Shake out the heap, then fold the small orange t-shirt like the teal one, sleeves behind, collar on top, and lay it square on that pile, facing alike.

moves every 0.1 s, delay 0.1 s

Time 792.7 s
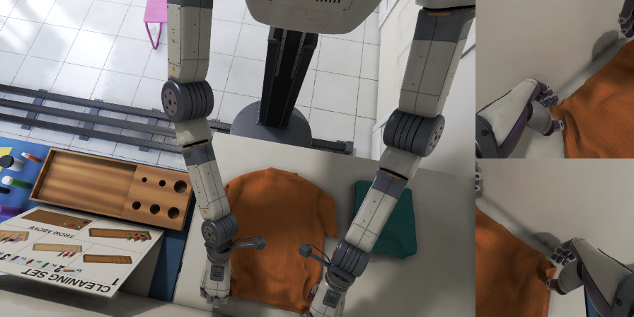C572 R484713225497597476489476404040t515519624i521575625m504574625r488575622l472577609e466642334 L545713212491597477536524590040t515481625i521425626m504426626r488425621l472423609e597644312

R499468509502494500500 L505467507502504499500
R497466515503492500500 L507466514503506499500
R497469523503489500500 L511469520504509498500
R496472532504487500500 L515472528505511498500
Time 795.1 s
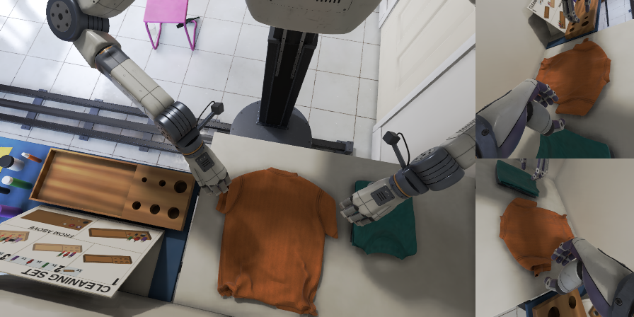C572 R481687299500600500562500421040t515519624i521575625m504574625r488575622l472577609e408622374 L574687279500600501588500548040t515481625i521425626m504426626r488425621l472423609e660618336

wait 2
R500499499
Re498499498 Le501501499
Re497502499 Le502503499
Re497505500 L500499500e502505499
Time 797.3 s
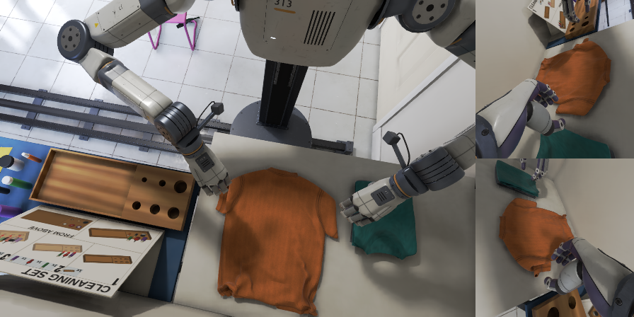C572 R481687299500600500562500421040t515519624i521575625m504574625r488575622l472577609e403642371 L574686279500600500588500548040t515481625i521425626m504426626r488425621l472423609e665637334

R500500500e498513497 L500500500e501514498
Re499509498 Le501511498
R500501500e499507498 L500501500e500508499
Re499505499 Le500505499
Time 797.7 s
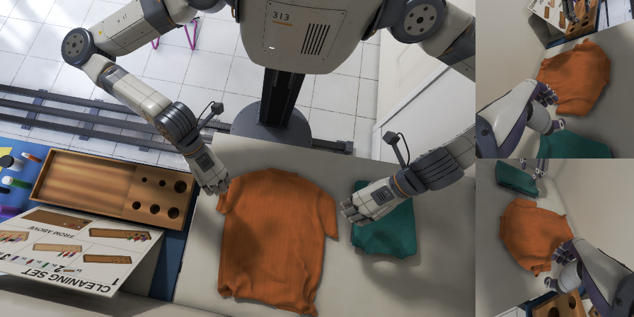C572 R481687299500600500561500421040t515519624i521575625m504574625r488575622l472577609e403646370 L574686279500600500588500548040t515481625i521425626m504426626r488425621l472423609e665642333

hold
hold
hold
hold
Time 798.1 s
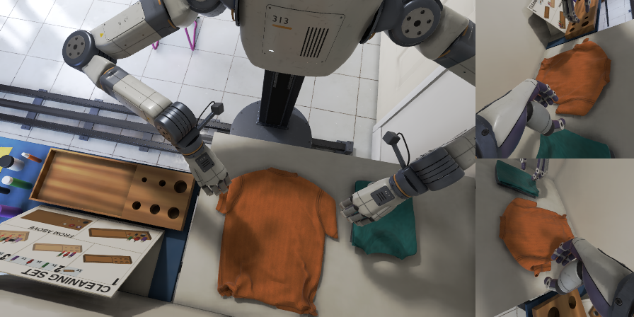C572 R481687299500600500561500421040t515519624i521575625m504574625r488575622l472577609e402647370 L574686279500600500588500548040t515481625i521425626m504426626r488425621l472423609e665642333

R505501499 L498501491499502500500t500498500i500501500m500501500r500502500l500503500
R511500499500499500500 L495502480498504499500t500493499i500504499m500502499
R518500498500498500500 L492503468497506498500t500499500i500501500m500501500
R523501497500497500500 L490505460496507498500t500494499i500503500m500502500
R528501496500497500500 L489505455495508498500t500502500i500500501
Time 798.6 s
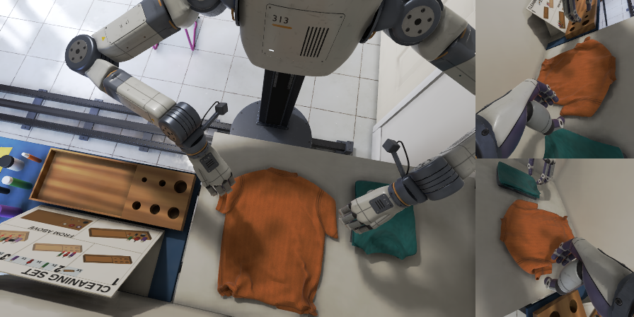C572 R486687299500600500563500422040t515519624i521575625m504574625r488575622l472577609e405650364 L572687271501600498591500542035t515477624i521428625m504427625r488427621l472426609e659649326

R530501496500497500500 L488505453495508498500t500501500i500501500
R532501496500497499500 L488504454495508498500
R531502496500497500500 L488505456495508498500
R532502496500496500500 L489505458495508499500
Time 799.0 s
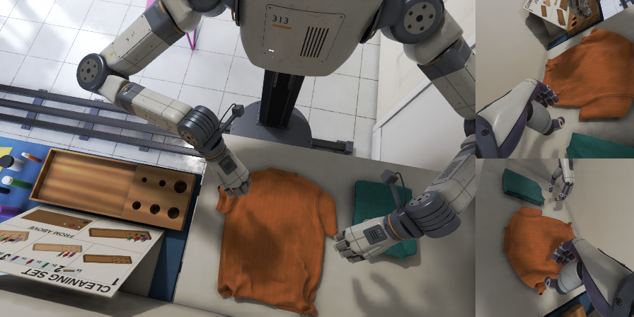C572 R498687297500600500566500425040t515519624i521575625m504574625r488575622l472577609e412655354 L567689252503600491595500532034t515478624i521429625m504428625r488427621l472426609e647655315

R533502496500496500500 L489505461495507499500
R533502495500496500500 L490505464495507499500
R534502494500497499500 L490505466495506499500
R533502494500496500500 L491506470496506499500
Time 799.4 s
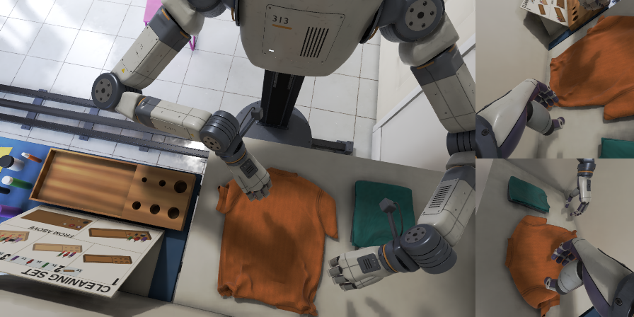C572 R511688295500600500570500429040t515519624i521575625m504574625r488575622l472577609e422660344 L563691237504599485598500522034t515478624i521429625m504428625r488427621l472426609e636657306

R534502494500496500500 L491506473496505500500
R534503494499496500500 L492506476496505500500
R535503493499496499500 L493507479497504500500
R535504493500496500500 L494506482497504499500
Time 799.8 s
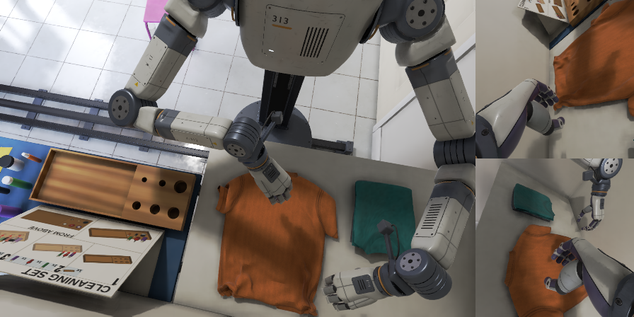C572 R524689292500600500573500432040t515519624i521575625m504574625r488575622l472577609e432663335 L560694226503598480599500515034t515478624i521429625m504428625r488427621l472426609e628657301

R535505493500496500500e528502479 L494506485497503499500
R535507493500496500500 L494506486498503500500
R536508492500495499500 L494507486498503500500
R537510492500495499500 L493507487498503500500
